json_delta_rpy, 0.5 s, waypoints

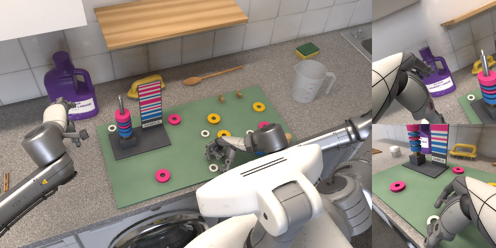R 472 -158 40, -16 55 -82, 96 29 0, 22, tips 15 24 122, 17 78 124, 7 47 80, -11 43 71. L 652 235 246, 32 -28 -91, -94 5 -34, 104, tips 9 10 133, 25 -112 135, 6 -113 135, -11 -113 131. Camera -78 221 1054, 57 -28 -77, -41 -91 3

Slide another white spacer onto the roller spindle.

{"right": {"position": {"x": 0.2, "y": 0.2, "z": -16.8}, "grip": 0.19, "thumb": {"thumb_x": 0.5, "thumb_y": 3.0, "thumb_z": 0.0}, "index": {"index_x": 0.5, "index_y": -3.5, "index_z": 0.0}, "middle": {"middle_x": -0.2, "middle_y": 0.0, "middle_z": 0.3}, "ring": {"ring_x": 0.0, "ring_y": 0.6, "ring_z": -0.1}}, "left": {"position": {"x": 0.1, "y": 0.0, "z": 0.0}, "middle": {"middle_x": 0.0, "middle_y": 0.1, "middle_z": 0.0}}}
